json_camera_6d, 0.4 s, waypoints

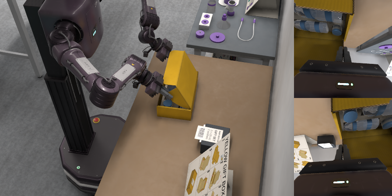R 107 -12 1758, 77 54 35, 23 -74 63, 3. L 158 -187 1913, 77 53 36, 19 -73 65, 3. Base. Camera 1456, -6 -67 -74
{"right": {"position": [0.107, -0.012, 1.758], "rotation": [-0.595, 0.401, 0.696, 0.235, -0.742, 0.628], "gripper": 0.003}, "left": {"position": [0.158, -0.187, 1.913], "rotation": [-0.609, 0.431, 0.666, 0.194, -0.733, 0.652], "gripper": 0.003}, "base": [0.000, 0.000, 0.000]}

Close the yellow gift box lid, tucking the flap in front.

{"right": {"position": [0.096, 0.001, 1.778], "rotation": [-0.507, 0.460, 0.729, 0.231, -0.742, 0.630], "gripper": 0.006}, "left": {"position": [0.147, -0.174, 1.931], "rotation": [-0.513, 0.491, 0.704, 0.204, -0.727, 0.656], "gripper": 0.006}, "base": [0.000, 0.000, 0.000]}
